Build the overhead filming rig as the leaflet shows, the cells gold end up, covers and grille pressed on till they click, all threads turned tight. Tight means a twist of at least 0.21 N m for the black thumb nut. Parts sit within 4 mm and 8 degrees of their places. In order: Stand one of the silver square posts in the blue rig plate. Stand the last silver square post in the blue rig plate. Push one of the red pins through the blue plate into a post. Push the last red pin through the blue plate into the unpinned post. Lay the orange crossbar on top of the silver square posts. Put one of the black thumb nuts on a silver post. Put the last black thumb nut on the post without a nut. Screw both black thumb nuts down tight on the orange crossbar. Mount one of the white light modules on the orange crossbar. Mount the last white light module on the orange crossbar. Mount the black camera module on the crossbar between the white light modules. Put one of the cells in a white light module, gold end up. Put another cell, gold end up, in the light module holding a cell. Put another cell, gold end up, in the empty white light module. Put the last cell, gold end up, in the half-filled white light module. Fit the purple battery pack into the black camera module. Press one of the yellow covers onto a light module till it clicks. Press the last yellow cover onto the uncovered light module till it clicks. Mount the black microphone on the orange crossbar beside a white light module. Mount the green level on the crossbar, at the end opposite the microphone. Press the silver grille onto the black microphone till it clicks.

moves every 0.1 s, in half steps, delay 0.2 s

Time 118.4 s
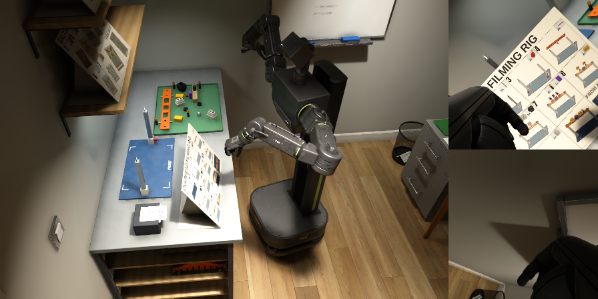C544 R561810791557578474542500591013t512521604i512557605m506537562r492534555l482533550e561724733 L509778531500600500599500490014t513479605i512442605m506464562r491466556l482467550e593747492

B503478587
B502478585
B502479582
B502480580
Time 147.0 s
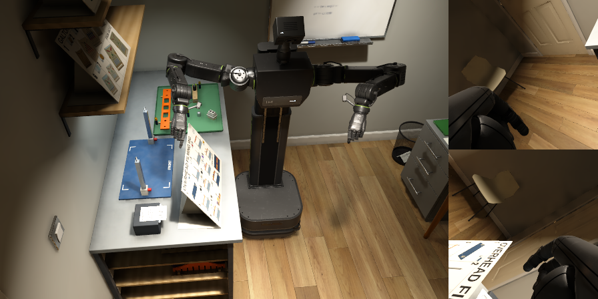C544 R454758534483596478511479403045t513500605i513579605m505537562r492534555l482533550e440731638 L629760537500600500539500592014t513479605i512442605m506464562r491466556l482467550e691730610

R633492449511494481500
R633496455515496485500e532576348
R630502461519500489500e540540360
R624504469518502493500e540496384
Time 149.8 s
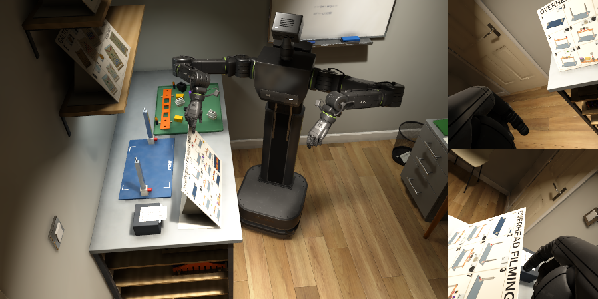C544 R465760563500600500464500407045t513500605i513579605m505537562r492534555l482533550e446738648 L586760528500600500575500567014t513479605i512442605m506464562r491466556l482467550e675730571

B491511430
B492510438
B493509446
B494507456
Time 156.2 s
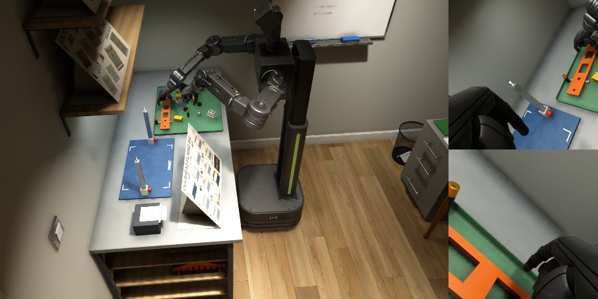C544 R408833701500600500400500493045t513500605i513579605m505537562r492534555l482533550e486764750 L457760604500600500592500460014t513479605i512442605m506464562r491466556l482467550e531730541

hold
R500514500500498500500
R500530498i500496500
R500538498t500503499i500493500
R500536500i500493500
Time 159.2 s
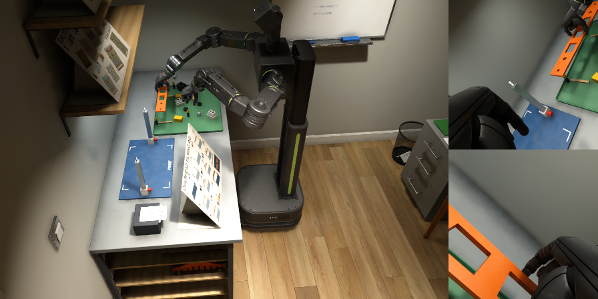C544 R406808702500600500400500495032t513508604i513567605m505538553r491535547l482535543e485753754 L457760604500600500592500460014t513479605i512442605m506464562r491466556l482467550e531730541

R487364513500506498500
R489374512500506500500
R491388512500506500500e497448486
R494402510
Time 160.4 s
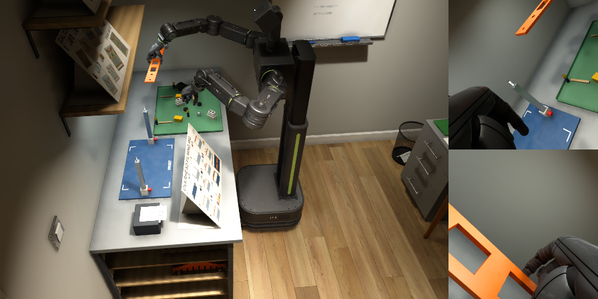C544 R401765706501600500400501502032t513508604i513567605m505538553r491535547l482535543e484733751 L457760604500600500592500460014t513479605i512442605m506464562r491466556l482467550e531730541

hold
B500505502
B500515507
B500526512
B501536516
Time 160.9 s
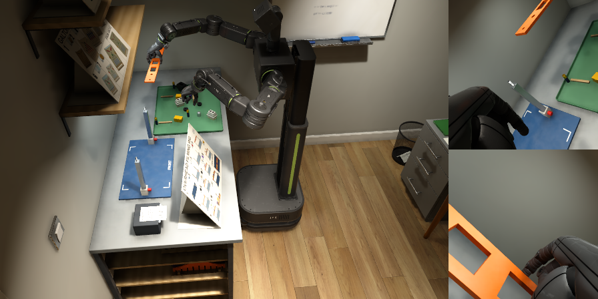C544 R401765705501600500400501502032t513508604i513567605m505538553r491535547l482535543e484733750 L458760604500600500592500460014t513479605i512442605m506464562r491466556l482467550e531730541

B501545520
B500552524
B500558527
B500562529
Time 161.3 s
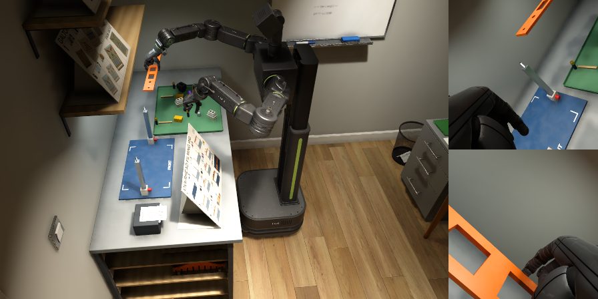C544 R400765684501600500400501498032t513508604i513567605m505538553r491535547l482535543e481733732 L461760585500600500593500464014t513479605i512442605m506464562r491466556l482467550e537730525

B500564530
B499564530
B500563529
B500559527
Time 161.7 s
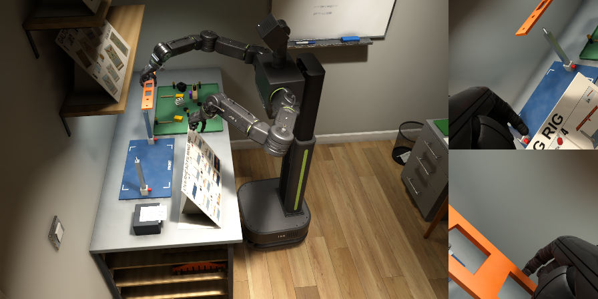C544 R401765644501600500401501489032t513508604i513567605m505538553r491535547l482535543e478733700 L469760551500600500596500472014t513479605i512442605m506464562r491466556l482467550e550730497

B500554525
B500546522
B500538518
B500528513
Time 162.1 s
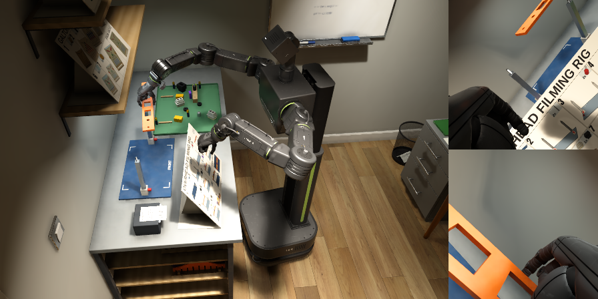C544 R405765605501600500402501481032t513508604i513567605m505538553r491535547l482535543e477733667 L481761517500600500598500480014t513479605i512442605m506464562r491466556l482467550e566730471

B500517508
B501507503
hold
hold
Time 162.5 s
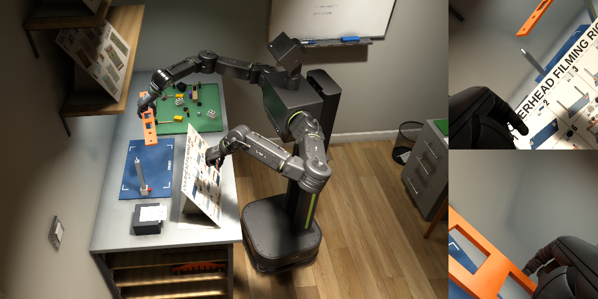C544 R408765585500600500403501477032t513508604i513567605m505538553r491535547l482535543e477733651 L488761501500600500599501484014t513479605i512442605m506464562r491466556l482467550e574730459

hold
hold
hold
hold
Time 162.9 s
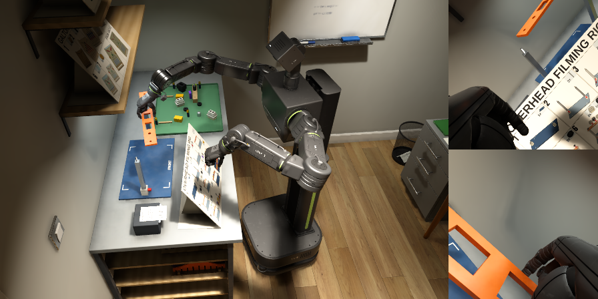C544 R407765586501600500403501477032t513508604i513567605m505538553r491535547l482535543e477733650 L487760502500600500599500484014t513479605i512442605m506464562r491466556l482467550e574730458

hold
R499500502500502500500
R484510491500508500500
R467522479502518501500
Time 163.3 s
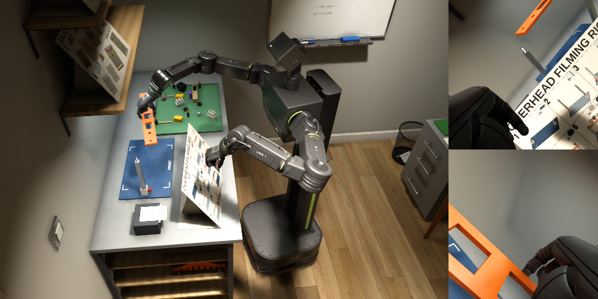C544 R408765586501600500403501477032t513508604i513567605m505538553r491535547l482535543e477733650 L487760501500600500599500484014t513479605i512442605m506464562r491466556l482467550e574730458

R455532470504524501500
R451540468504526501500
R461544476503522503500
R477544485501516502500
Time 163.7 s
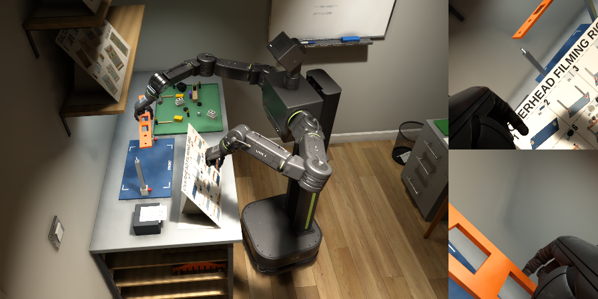C544 R403768583501600501401501484032t513508604i513567605m505538553r491535547l482535543e476734644 L487760501500600500599500484014t513479605i512442605m506464562r491466556l482467550e574730458

R491538495
R500530500
R501516502
hold
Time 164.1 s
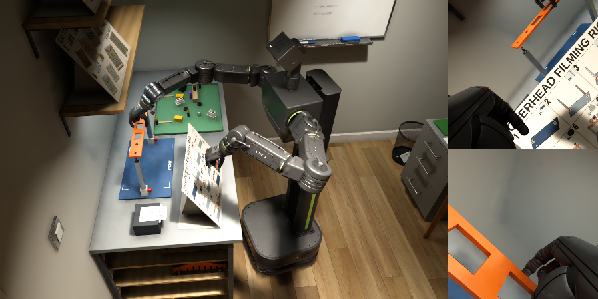C544 R398776580501600502400501494032t513508604i513567605m505538553r491535547l482535543e475738635 L487761501500600500599500484014t513479605i512442605m506464562r491466556l482467550e574730458

hold
hold
hold
hold
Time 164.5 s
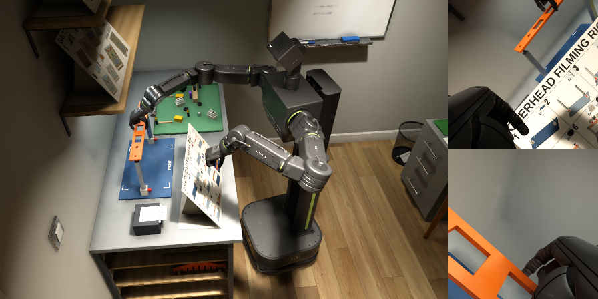C544 R398778580500600502400500495032t513508604i513567605m505538553r491535547l482535543e475739635 L487760501500600500599500484014t513479605i512442605m506464562r491466556l482467550e574730458

hold
R505496504
hold
hold
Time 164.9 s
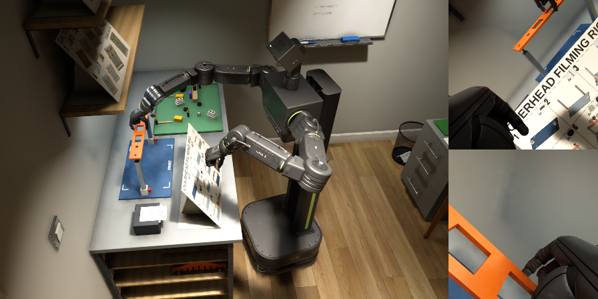C544 R398778580500600502400500495032t513508604i513567605m505538553r491535547l482535543e475739635 L487760501500600500599500484014t513479605i512442605m506464562r491466556l482467550e574730458

hold
R504496501
R502498499502498501500
R502500499504498501500
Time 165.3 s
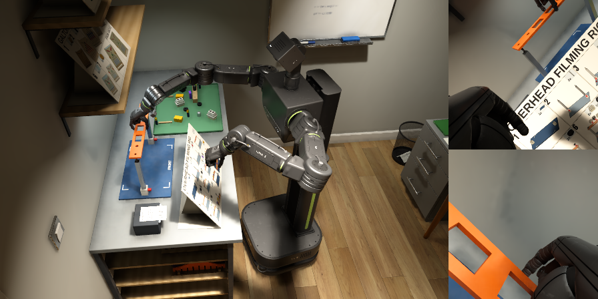C544 R398778580500600502400500495032t513508604i513567605m505538553r491535547l482535543e475739635 L487760501500600500599500484014t513479605i512442605m506464562r491466556l482467550e574730458

R502502499
hold
R503500503502500501500
R503500503
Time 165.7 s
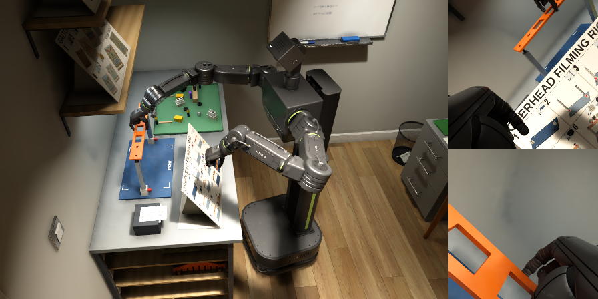C544 R398779579500600503400500494032t513508604i513567605m505538553r491535547l482535543e475739634 L487760501500600500599500484014t513479605i512442605m506464562r491466556l482467550e574730458

R503502503
R503504503
R503508503
R503510503
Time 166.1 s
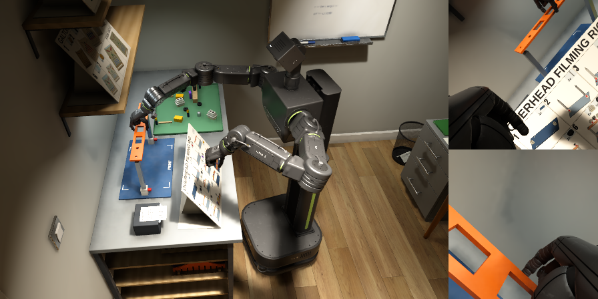C544 R398779579500600504400500494032t513508604i513567605m505538553r491535547l482535543e475739634 L487760501500600500599500484014t513479605i512442605m506464562r491466556l482467550e574730458

R503512503
R504510501
R504512501
R504512501
